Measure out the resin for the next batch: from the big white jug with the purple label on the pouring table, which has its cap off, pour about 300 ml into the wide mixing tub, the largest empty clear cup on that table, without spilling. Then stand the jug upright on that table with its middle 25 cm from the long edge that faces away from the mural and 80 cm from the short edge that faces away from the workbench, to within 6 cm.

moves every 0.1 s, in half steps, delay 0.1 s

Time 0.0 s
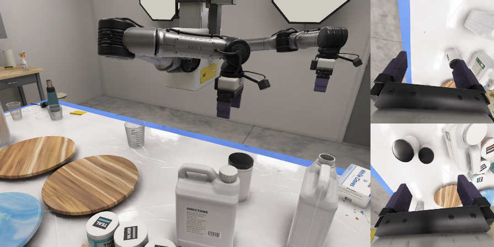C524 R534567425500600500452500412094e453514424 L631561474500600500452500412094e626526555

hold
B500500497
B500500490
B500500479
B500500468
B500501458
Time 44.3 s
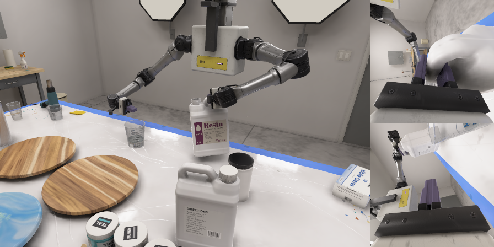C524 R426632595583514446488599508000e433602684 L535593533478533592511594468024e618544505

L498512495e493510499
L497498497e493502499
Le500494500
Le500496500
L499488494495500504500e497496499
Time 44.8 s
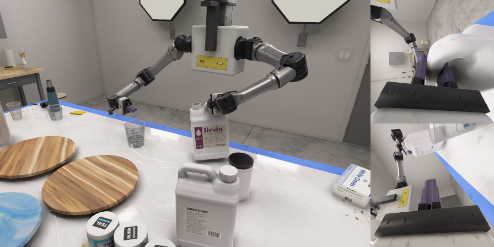C524 R425632596583514446488599508000e433601683 L535598533478532592510595470024e616547505

Le502492499
hold
hold
L499486494
L499488494499500503500
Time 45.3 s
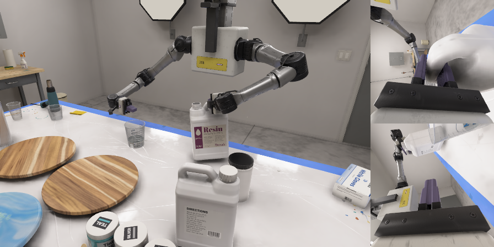C524 R425632596583514446488599508000e432602684 L535598533478532592509595469024e617546505

hold
L499494494
L499502494497498503500
L499508494
L500508491
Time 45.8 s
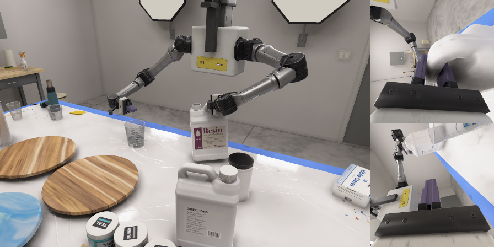C524 R425632596583514446488599508000e432602684 L535599533477532592508595469024e616547505

L499512489
L499514489
L501518488
L501520488
L501522493
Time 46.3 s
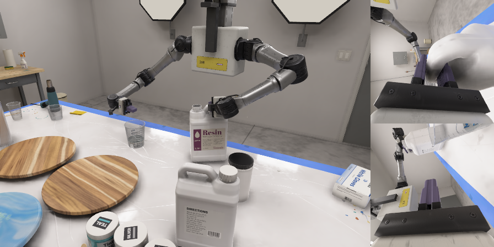C524 R426632595583514446488599507000e432602684 L535601529476530592505595470025e616549505

hold
hold
hold
hold
hold
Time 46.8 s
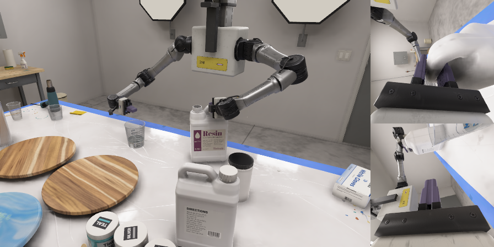C524 R426632595583514446488599507000e432602684 L535601528476530592504595471025e616550505

R494496505
hold
R495496504
hold
hold
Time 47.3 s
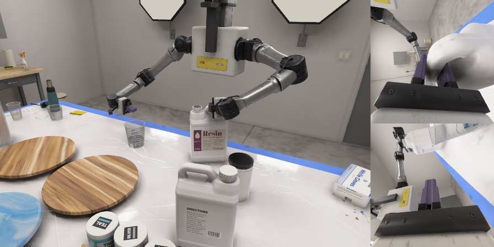C524 R425631595583514446488599507000e432602684 L535601528476530592504595470025e616550505

hold
hold
hold
hold
R496498502500500500540 L498528510498500490513
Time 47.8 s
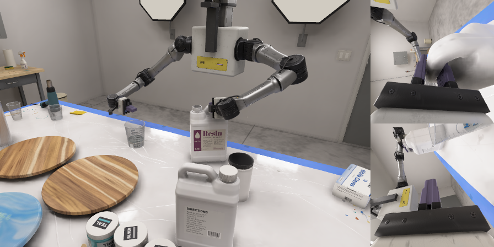C524 R425631595583514446488599507000e432602684 L535601528476530592504595470025e616550505

R496498502500500500540 L498526510
R497498503500500500540 L498524510
R498500505500500500540 L498522510
R497500503500500500540 L501518511
R498498501500500500540 L499502507
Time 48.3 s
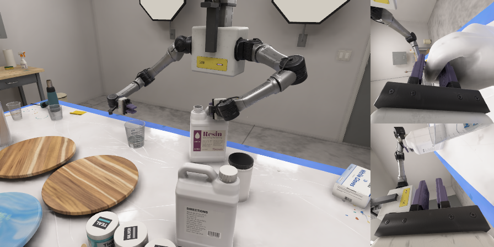C524 R425632596583514446489599507023e432602684 L535602528477530592506595471036e616550505

R499498498500500500540 L505492498
R500500500500500500540 L508490494
R500500500500500500540 L508492490
R500500500500500500540 L505492482
L508488465
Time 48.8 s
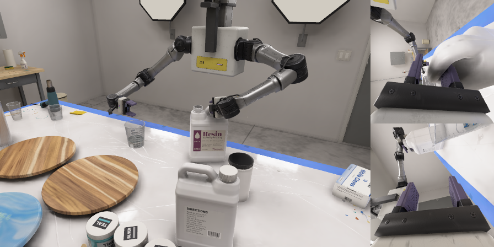C524 R425631596583514446489599507068e432602684 L536600528477531592508595470039e617549505

L511482451
L514476434e492486497
L515474427e488482497
L514468424
L513462422500500500540
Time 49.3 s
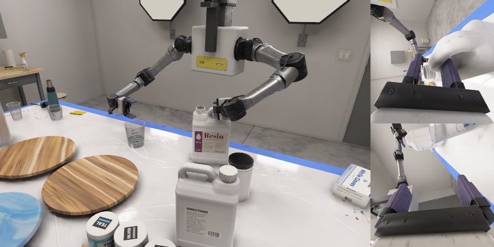C524 R425631596583514446489599507094e432602684 L540597514477532592508595469042e616547505

L511466431501500497540
L508472450501500497540
L508494474501502497540
L507504490502500499540
L502502495502500499540
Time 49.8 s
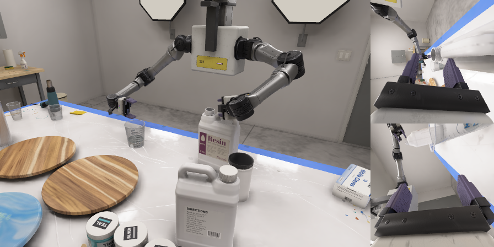C524 R425631596583514446489599507094e432602683 L542591500477532592508595469056e612545504

L500500496500500500533
hold
hold
hold
hold
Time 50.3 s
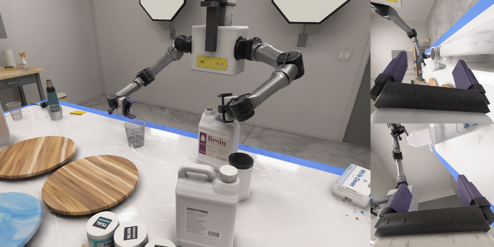C524 R425631596583514446489599507094e433602684 L542591499477532592508595469094e612546504

hold
hold
R502500499
R504502498
hold
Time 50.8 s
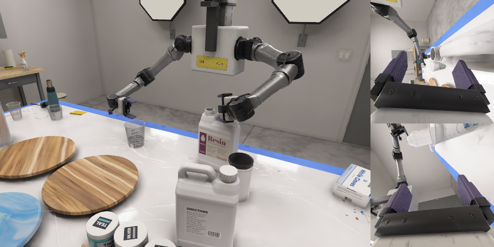C524 R425631595583514446488599507094e433602684 L542591499477532592508595469094e612546504

hold
hold
L505492482498500501460
L516486462494500507460
L532482446487498515460
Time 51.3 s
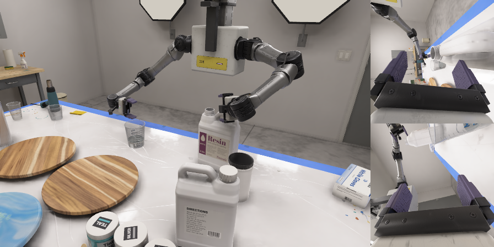C524 R425632595583514446489599507094e433602684 L543590497476532592507595468094e612546504

L550486442483498521460
L564490453479498527460
L569498469478498530462
R500500500 L569500482478498528500
L563502489478498528500e566490518
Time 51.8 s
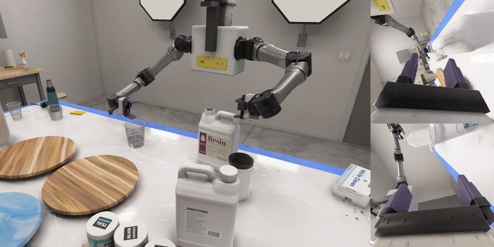C524 R425632595583514446489599507094e433602684 L558587485466541584487587452050e621545506

L553500491478498530500
L542502496478498530500
L537512503478498528500
L534524507478498528500
L531538510478498528500
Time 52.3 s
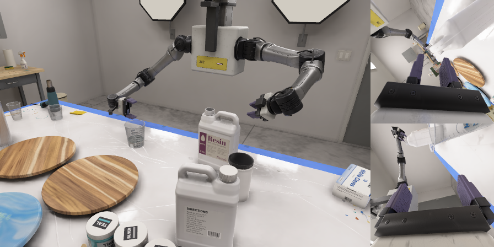C524 R425631595583514446489599507094e433602684 L571589484452548574467568435034e638544512

L530548513478498528500
L528556514480498529500
L525560511480498529500
L517562508478498528500
L510562507478496528500
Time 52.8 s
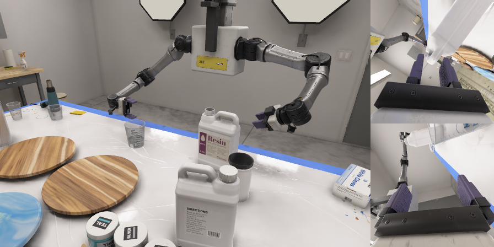C524 R425632595583514446489599507094e433602684 L579604487438547563453542423034e649549519

L502564504478496528500
L496566502478498530500e493524499
L490576502478498530500
L484586503479498527500
L481594506485498520500
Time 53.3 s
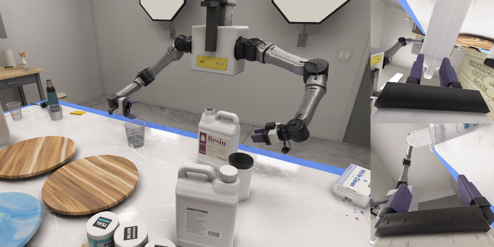C524 R425632595583514446489599507094e433602683 L578623488425540553447512416034e649556520

L477596508488498512500
L475598512494498505500
L471592513
L472576511500500500500e448548493
L479554507
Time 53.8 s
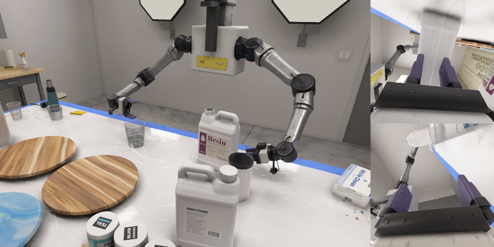C524 R425632595583514446489599507094e433602683 L571648491421537549447502415034e638573518

L490526502
L498508501
hold
hold
L486498504498500501500
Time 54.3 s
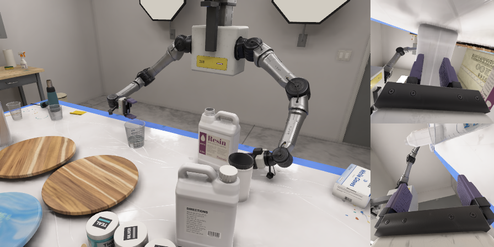C524 R425632595583514446489599507094e433602683 L569653491421537549447501415034e633577518

L476498509496502502500
L474498510
L476496509
L480498509
L483498510
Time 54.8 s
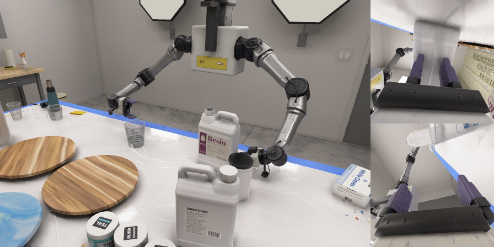C524 R425632595583514446489599507094e433602683 L563653493421537549447500415034e632577517

L482500515
L475500522500500500500
L471502528
L473500528
L474500529
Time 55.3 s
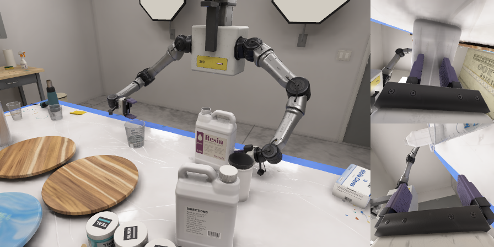C524 R425632595583513446489599507094e433602683 L559653497422538549447500415034e632577517

L472500530
L470502531
L470502531
L474500529
L477500526e497496497
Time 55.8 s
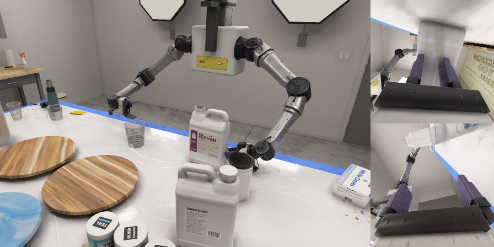C524 R426632595583513446489599507094e433602683 L553653504421538549447500415034e633577518

L481500522e493496494
L483500516
L488500512
hold
hold
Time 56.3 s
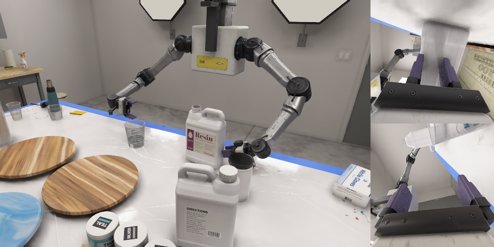C524 R426632595583513446489599507094e433602683 L551653507421538549447500415034e633576517

hold
hold
hold
hold
hold
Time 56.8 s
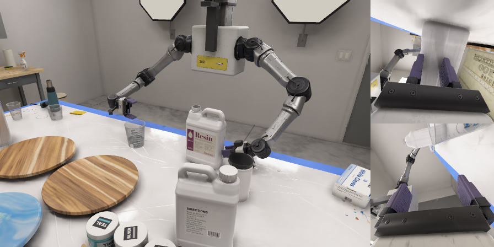C524 R426632595583513446489599507094e433602683 L551653507421538549447500415034e633576517

L504496498
L516488491
L538478478
L556470468500500500540
L565466464500500500540
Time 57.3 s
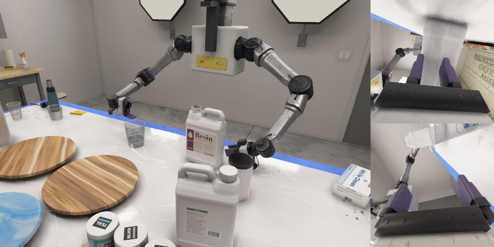C524 R425631595583514446489599507094e433602684 L556649504421538549447500415034e636574518

L564466467500500500540
L557470470500500500540
L547474474500500500540
L531482481500500500540
L517490490500500500533
